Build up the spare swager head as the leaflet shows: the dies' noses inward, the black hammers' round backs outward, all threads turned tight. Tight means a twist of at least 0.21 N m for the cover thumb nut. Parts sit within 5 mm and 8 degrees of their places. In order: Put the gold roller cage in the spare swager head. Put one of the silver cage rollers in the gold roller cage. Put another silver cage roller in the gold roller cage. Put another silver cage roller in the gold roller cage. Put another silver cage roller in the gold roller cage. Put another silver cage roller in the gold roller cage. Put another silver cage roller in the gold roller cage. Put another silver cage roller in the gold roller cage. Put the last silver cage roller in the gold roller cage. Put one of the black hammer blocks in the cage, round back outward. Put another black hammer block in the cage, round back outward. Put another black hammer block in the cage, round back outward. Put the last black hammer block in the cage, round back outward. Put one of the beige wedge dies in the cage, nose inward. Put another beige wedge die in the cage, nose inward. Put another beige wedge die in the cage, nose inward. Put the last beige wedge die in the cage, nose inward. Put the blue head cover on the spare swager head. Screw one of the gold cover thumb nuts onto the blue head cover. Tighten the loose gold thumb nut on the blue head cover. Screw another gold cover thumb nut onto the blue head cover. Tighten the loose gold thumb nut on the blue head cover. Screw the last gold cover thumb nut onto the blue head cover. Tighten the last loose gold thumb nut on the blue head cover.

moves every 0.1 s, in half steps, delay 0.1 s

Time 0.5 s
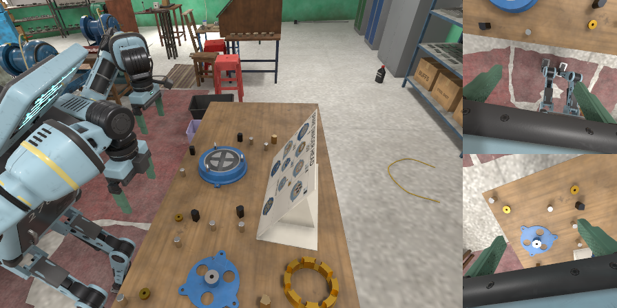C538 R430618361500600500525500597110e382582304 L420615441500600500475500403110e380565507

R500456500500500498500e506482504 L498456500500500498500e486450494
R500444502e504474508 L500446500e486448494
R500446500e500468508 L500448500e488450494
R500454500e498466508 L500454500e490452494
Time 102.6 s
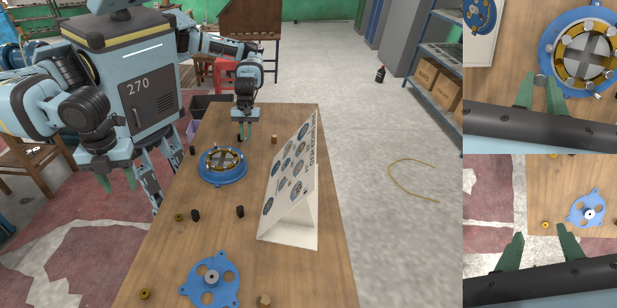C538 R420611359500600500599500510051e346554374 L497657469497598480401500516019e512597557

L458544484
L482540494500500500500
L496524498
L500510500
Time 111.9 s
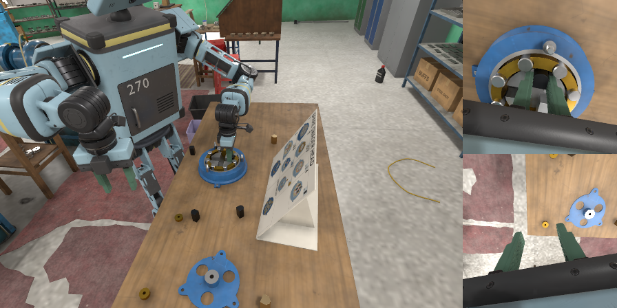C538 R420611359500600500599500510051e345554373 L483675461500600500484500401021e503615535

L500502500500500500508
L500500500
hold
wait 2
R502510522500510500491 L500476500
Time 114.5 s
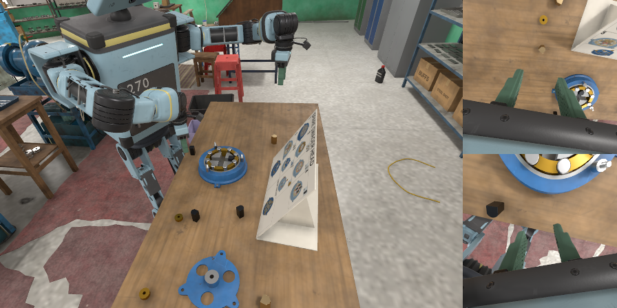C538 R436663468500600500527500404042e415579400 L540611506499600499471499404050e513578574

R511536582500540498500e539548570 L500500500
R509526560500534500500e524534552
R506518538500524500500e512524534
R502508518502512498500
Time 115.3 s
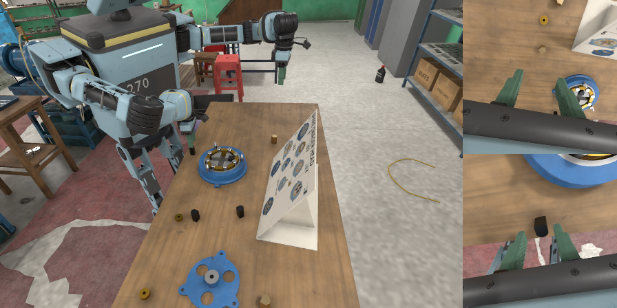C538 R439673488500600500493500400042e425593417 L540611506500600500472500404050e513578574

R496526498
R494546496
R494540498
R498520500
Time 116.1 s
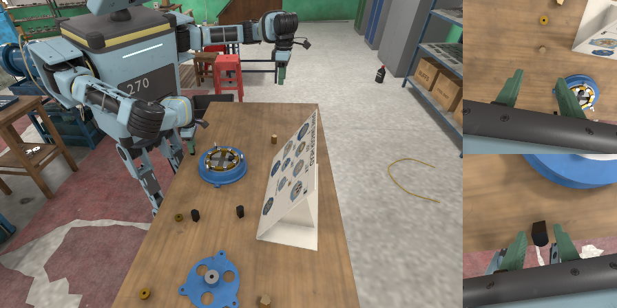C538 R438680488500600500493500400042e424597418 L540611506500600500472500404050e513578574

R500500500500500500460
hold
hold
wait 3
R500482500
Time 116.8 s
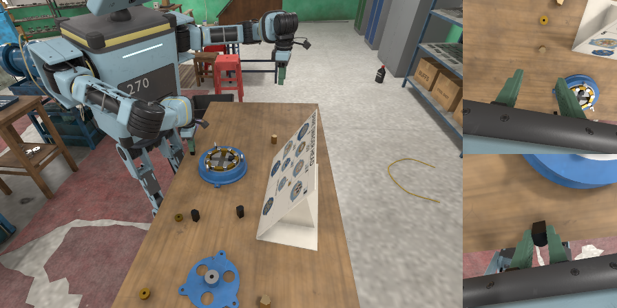C538 R438680488500600500493500400021e424597418 L540611506500600500472500404050e513578574

R500460500
R500430500
R504410496e506444484
R524410476500502500500e500438472
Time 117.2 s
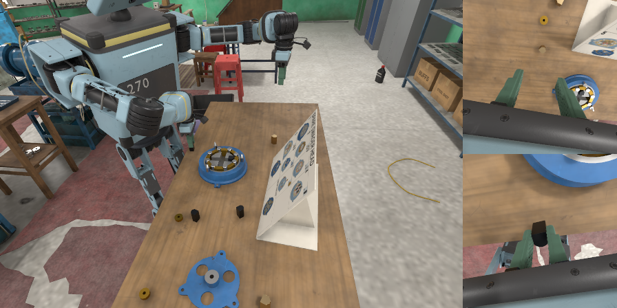C538 R438672488500600500493500400021e425593417 L540611506500600500472500404050e513578574

R546426456500504500500e490446464
R567458435500506502500e480466460
R583484423500506500500e478482462
R585504419502506500500e480494470
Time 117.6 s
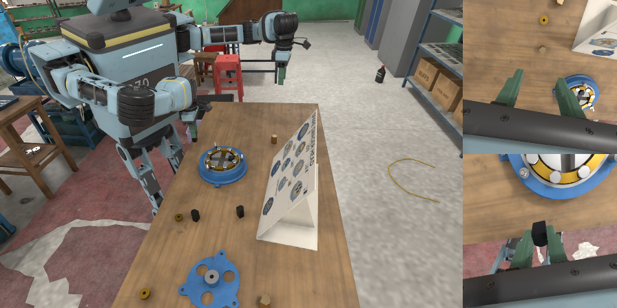C538 R447656479500600500490500400021e423582410 L540611506500600500472500404050e513578574

R581516423500506500500
R558532445500508500500
R530548474500506500500
R512540490
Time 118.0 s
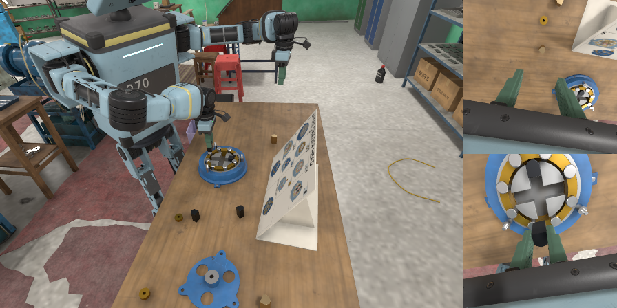C538 R463660463499600501485501401021e419582405 L541611506500600500472500404050e513578574

R504522498
R500510500500502498500
hold
R498500500500500500500
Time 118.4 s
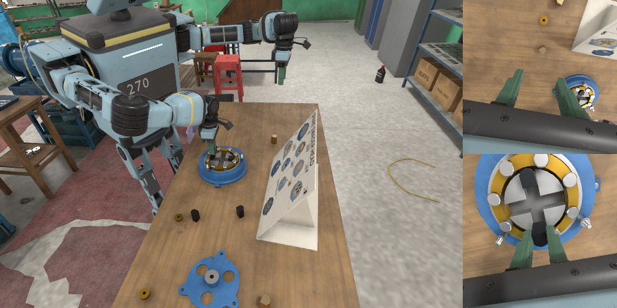C538 R465666462500600500484500401021e419586406 L540611506500600500472500404050e513578574

hold
hold
R500504502
R500508502
R500512500
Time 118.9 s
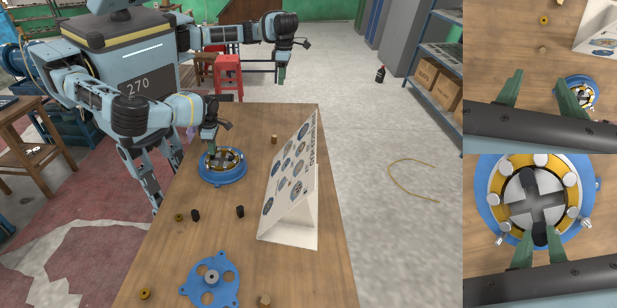C538 R465666462500600500484500401021e419586406 L540611506500600500472500404050e513578574

R500510500
R500510500
R500510500
R500512500
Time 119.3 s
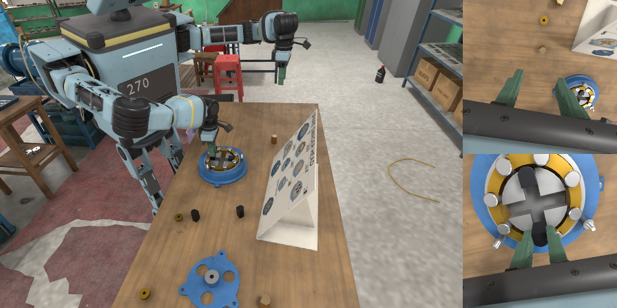C538 R465669462500600500484500401021e419588406 L540611506500600500472500404050e513578574

R500510500
R500510502
R500510502
R500510500
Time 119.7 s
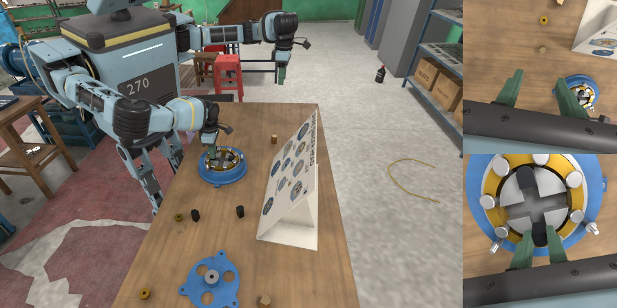C538 R465671462500600500484500401021e419589407 L540611506500600500472500404050e513578574

R500510500
R500510500
R500510500
R500506500500500500510
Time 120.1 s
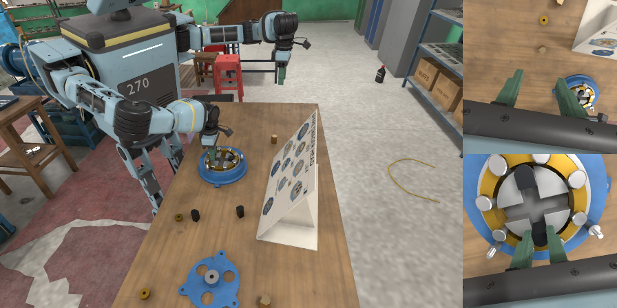C538 R465674462500600500484500401021e419591407 L540611506500600500472500404050e513578574

R500504500500500500508
hold
hold
hold
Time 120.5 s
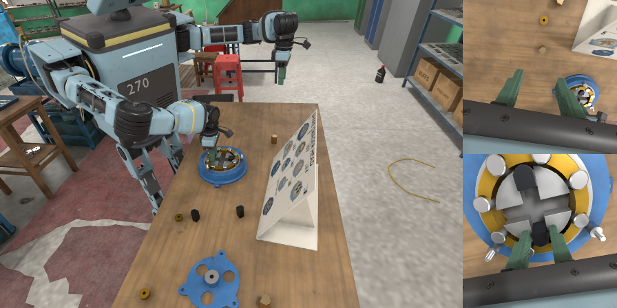C538 R465675462500600500484500401029e419592408 L540611506500600500472500404050e513578574

hold
R500476500
R498452492500502500500
R494446456500506500500
R487456418500510500513
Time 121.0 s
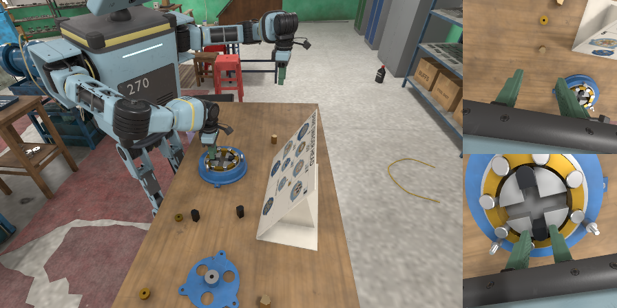C538 R465670461500600500483500401029e419589406 L540611506500600500472500404050e513578574

R483474392500514500500
R481490382500514500500
R481500380500514500500e437484441
R481500382500512502500
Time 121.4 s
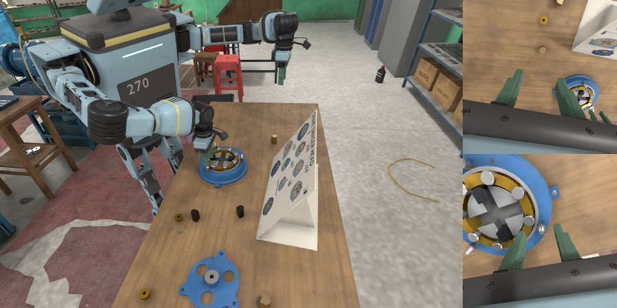C538 R461663441501600500474501403042e407583392 L540611506499600500472500404050e513578574

R481500382500512502500
R483500382498514500500
R481502382498514500500
R481506384500514500500
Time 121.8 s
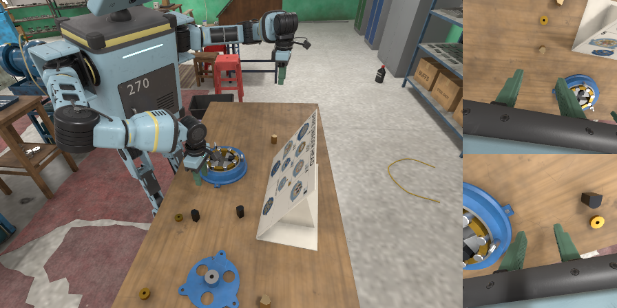C538 R457664415500600500465500406042e393581382 L540611506500600500472500404050e513578574

R485520402500514500500
R489536428500512500500
R494540460500510500500
R498536486500508500500
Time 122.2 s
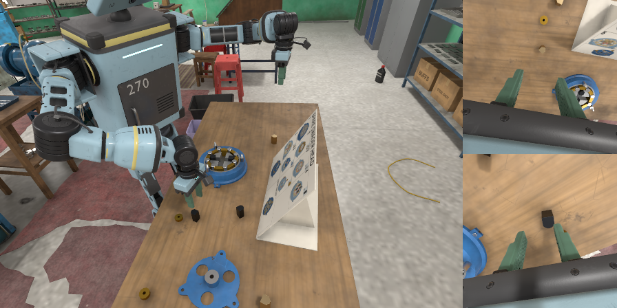C538 R453668394500600501456501410042e384583378 L540611506500600500472500404050e513578574

R500520500
hold
hold
R500502500
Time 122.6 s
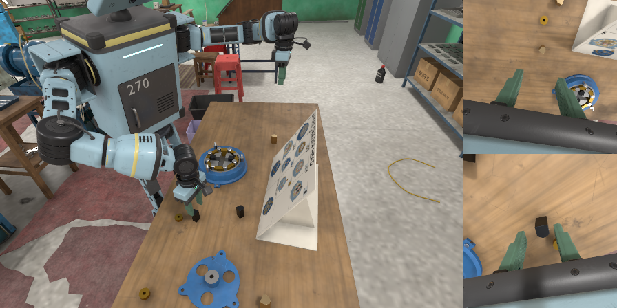C538 R453672392500600501453501412042e384586378 L540611506500600500472500404050e513578574

hold
R496512500498504500500e502498502
R492522500498506500500
R494532500500504500500
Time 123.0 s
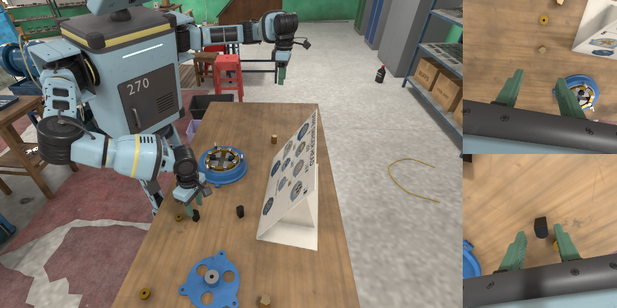C538 R452674392500600500451500413042e385586378 L540611506500600500472500404050e513578574

R496538500
R500524500
hold
hold
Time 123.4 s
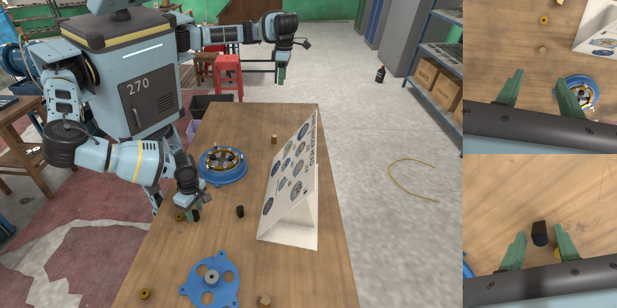C538 R452680392500600500450500413042e385589379 L540612506499600500472500404050e513578574

R500500500500500500460
R500500500500500500460
R500500500500500500460
hold
hold
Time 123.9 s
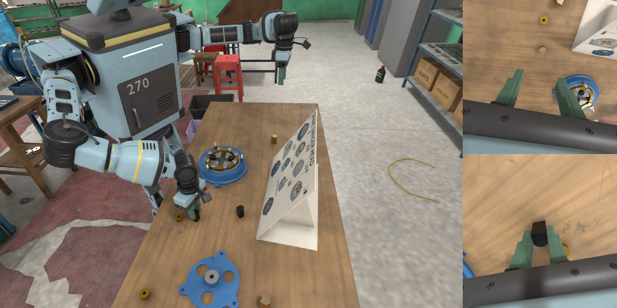C538 R452680392500600500450500413022e385589379 L540611506500600500472500404050e513578574

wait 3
R500482500
R500460500
R502428500
R502410506500504500500
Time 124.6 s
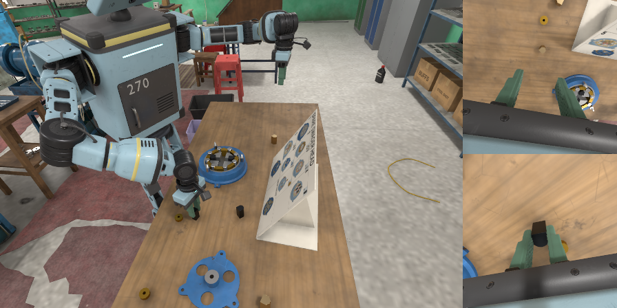C538 R452676392500600500450500413021e384587379 L540611506500600500472500404050e513578574

R510408534500516500500
R519426570500530502500e526460508
R529458598500540502500e552476520
R535484618500546500500e566494531
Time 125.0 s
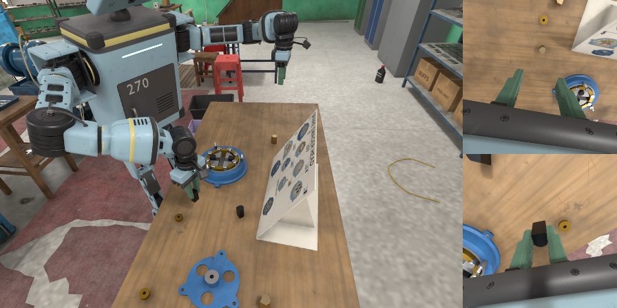C538 R454658399500600500440500420021e385578378 L540611506500600500472500404050e513578574

R535498626500548500500
R537496624502548500500
R535500626502548500500
R535500624500546500500
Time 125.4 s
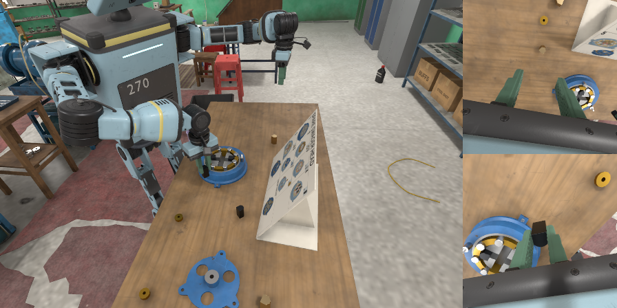C538 R462656425500600500416500446021e400578386 L540611506500600500472500404050e513578574

R537498626500546500500
R537500624500548500500e573510577
R533508620500548500500e565512581
R529516608502546498500
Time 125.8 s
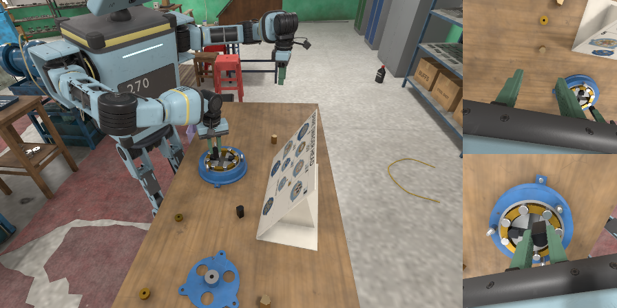C538 R470656452500600500402499478021e417581402 L540611506500600500472500404050e513578574

R521530576502546498500
R512544540500542500500
R504540514500526500500
R500524502
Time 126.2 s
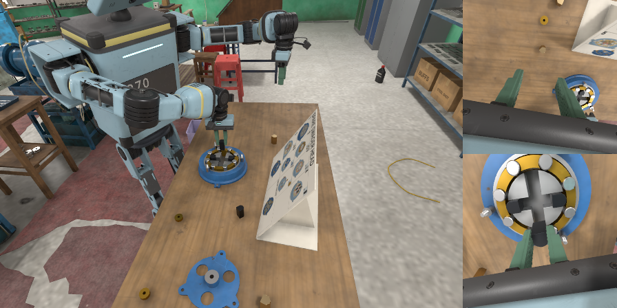C538 R475663470500600500401500512021e425587415 L540611506499600500472500404050e513578574

R500510498
hold
hold
hold
R500502500
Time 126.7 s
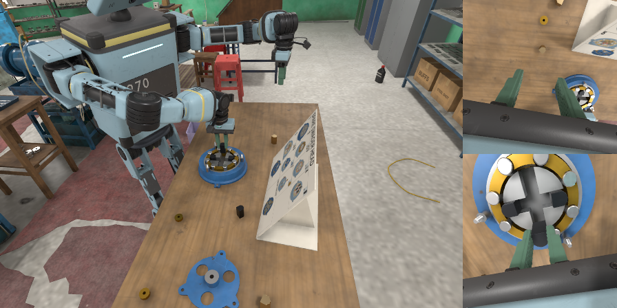C538 R475666470500600500401500516021e425589416 L540611506500600500472500404050e513578574

R502506498
R502510498
R500510500
R498510500
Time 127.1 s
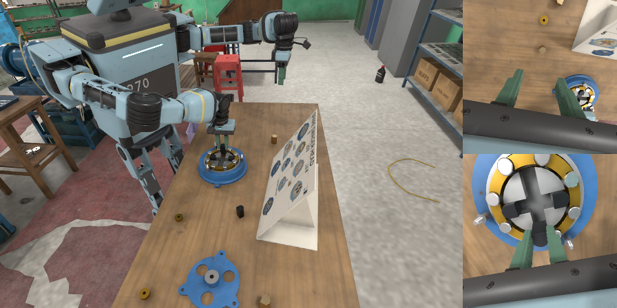C538 R475668470500600500401500516021e425590416 L540611506500600500472500404050e513578574

R500510500
R500510500
R500510500
R500510500
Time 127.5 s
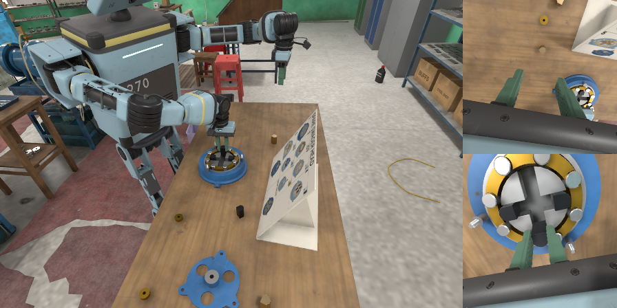C538 R475670470500600500401500516021e425591417 L540611506500600500472500404050e513578574

R500510500
R500510500
R500510500
R500510502
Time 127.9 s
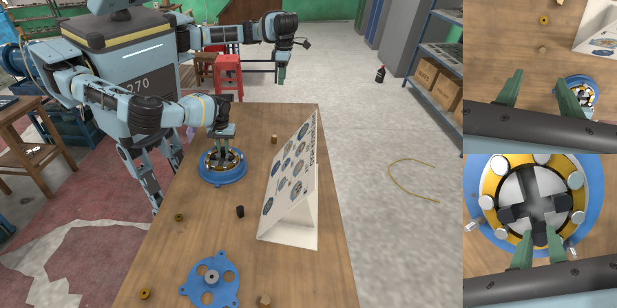C538 R475672469500600500401500516021e425593417 L540611506500600500472500404050e513578574

R500510502
R500508500
R500506500500502500510
R500504500500502500508
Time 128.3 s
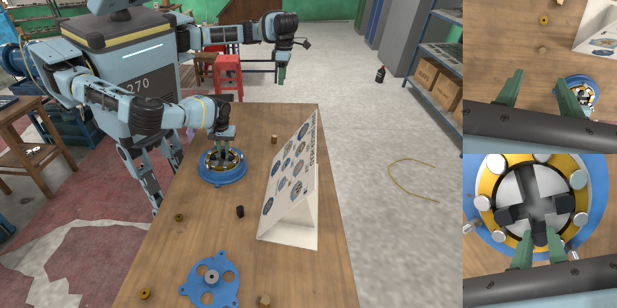C538 R475675470500600500401500516021e425594418 L540611506500600500472500404050e513578574

hold
hold
hold
hold
R500474500
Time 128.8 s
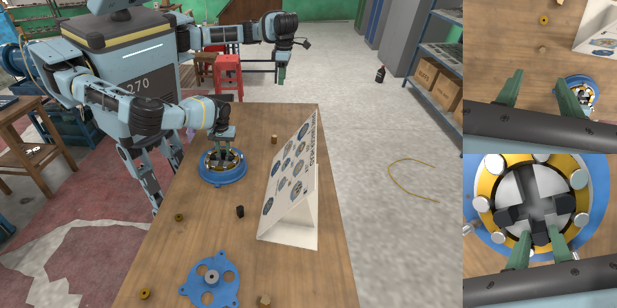C538 R475675470500600500401500517029e425594418 L540611506500600500472500404050e513578574

R498452496
R490446484
R478454472500500500513
R468462460
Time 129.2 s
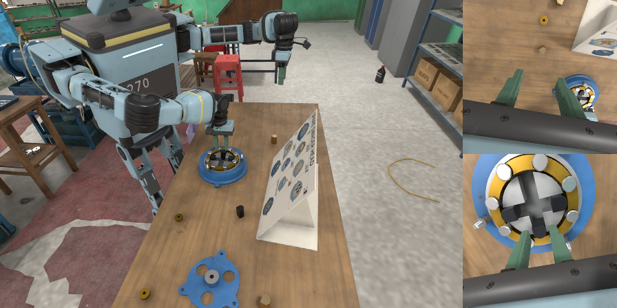C538 R474666468500600500401500517029e424590415 L540611506499600500472500404050e513578574

R464472454
R464482452
R468488458e472480460
R480492474
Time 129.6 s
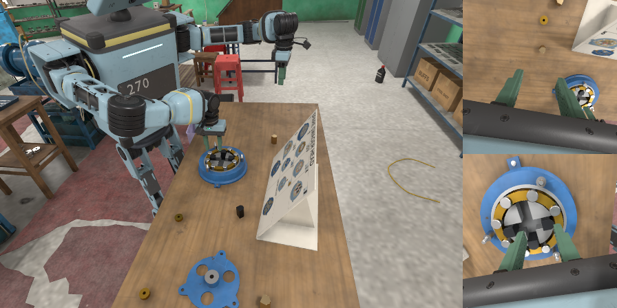C538 R466660458500600500401500517042e418585404 L540611506499600500472500404050e513578574

hold
hold
hold
hold
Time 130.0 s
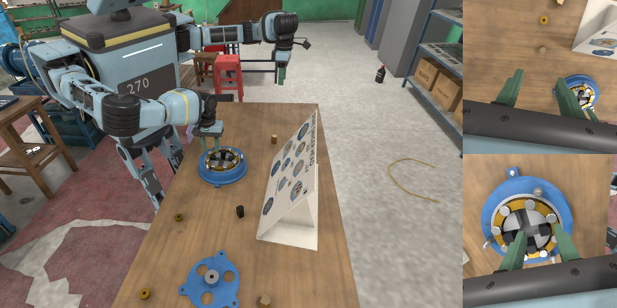C538 R464660456500600500401500516042e416583401 L540612506499600500472500404050e513578574

B500498503
B500495509
B500492515
B501488521
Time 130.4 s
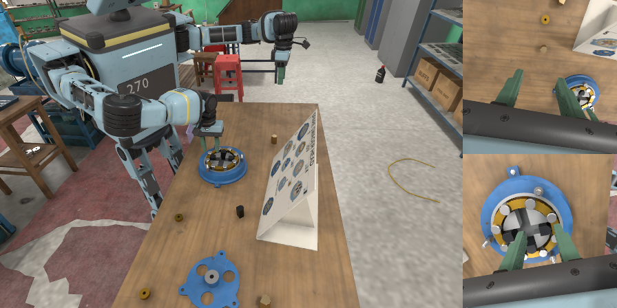C538 R464660456500600500401500515042e416583400 L540612508499600500473500404050e512578574

B501484528
B501482533
B501479538
B502476544
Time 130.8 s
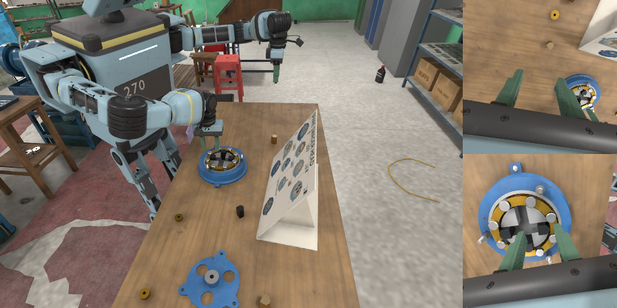C538 R464660457500600500400500506042e421583398 L535611515500600500482500402050e502578579

B502473549
B503471553
B503469557
B503467561
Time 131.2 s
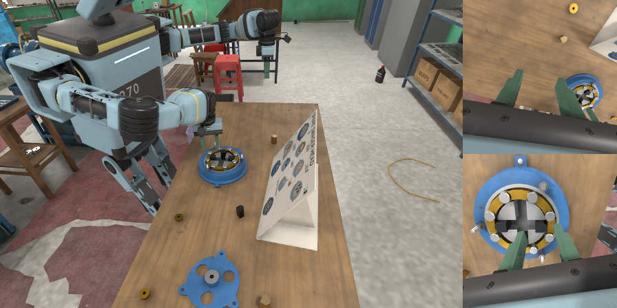C538 R464660459500600500400500491042e430583393 L525611526500600500497500400050e484578584

B503465563
B503464565
B503463568
B504462571
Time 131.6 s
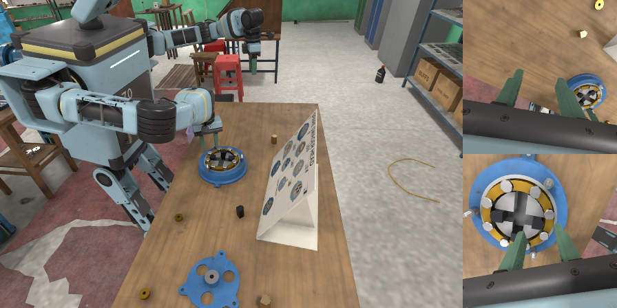C538 R463660461500600500404500472042e442583390 L510611539500600500517500401050e459578588

B504461570
B504461571
B504461571
B504462570
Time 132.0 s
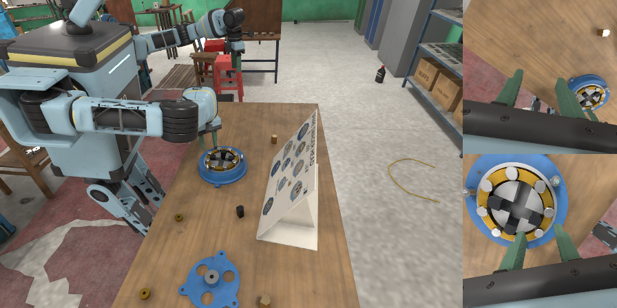C538 R462660462500600500412500452042e457583389 L491611549500600500537500407050e431578586

B503462569
B503463567
B503465564
B503467561
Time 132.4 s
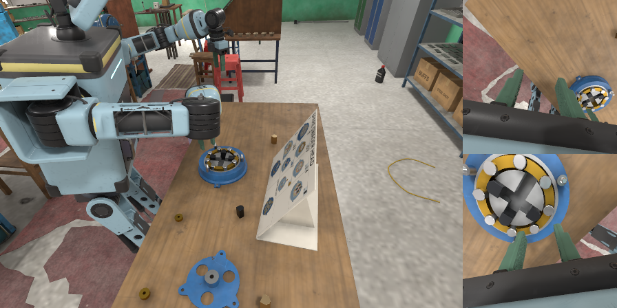C538 R461660464500600500424500435042e471583391 L471611554500600500556500417050e404578578

B503469557
B503471554
B502473550
B501475545
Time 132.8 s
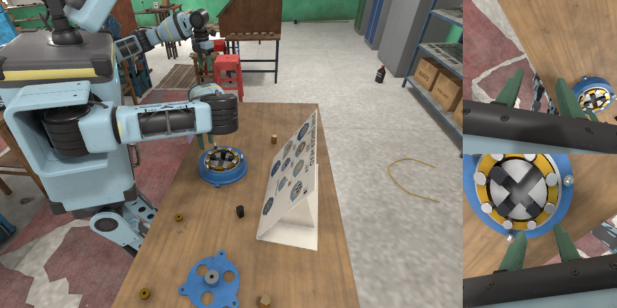C538 R460660465500600500437500423042e482583395 L454611556500600500569500428050e384578567

B501478539
B501481534
B501484529
B501488523
